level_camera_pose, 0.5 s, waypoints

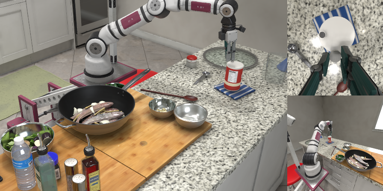R 435 754 1695, 14 99 5, 30 1 -95, 22. Camera 955, 1 50 86, 100 -2 0
R609688674514599505530501405022

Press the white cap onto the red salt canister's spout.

R612689682514599506530501405000
